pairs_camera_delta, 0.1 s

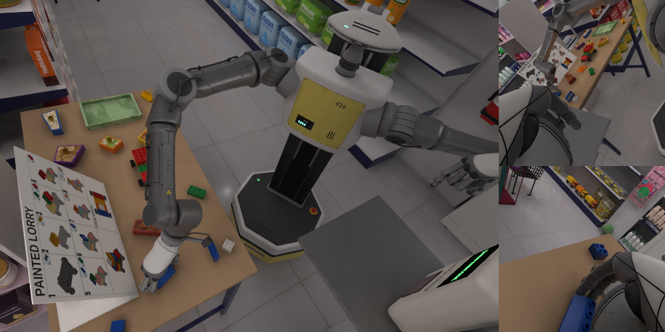R -252 323 792, -16 61 77, -58 58 -58, 62, tips 12 12 133, 26 90 135, 7 91 135, -11 43 71. L 535 53 703, -16 61 77, 98 16 7, 55, tips 11 -2 134, 16 -100 136, 7 -47 80, -11 -44 71. Base. Camera 867, 16 -61 -77

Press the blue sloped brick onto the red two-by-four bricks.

R: position x=+0 y=+0 z=+0 rotation rx=-0.1 ry=+0.0 rz=+0.0 grip=-16 thumb thumb_x=+0 thumb_y=+0 thumb_z=+1 index index_x=+0 index_y=-1 index_z=+0 middle middle_x=+0 middle_y=-6 middle_z=+0 ring ring_x=+0 ring_y=+0 ring_z=+0 | L: position x=+0 y=+0 z=+0 grip=-1 thumb thumb_x=+0 thumb_y=-1 thumb_z=+0 middle middle_x=+0 middle_y=+0 middle_z=+0 ring ring_x=+0 ring_y=+0 ring_z=-1 | base forward=+0 left=+0 turn_left=+0.0
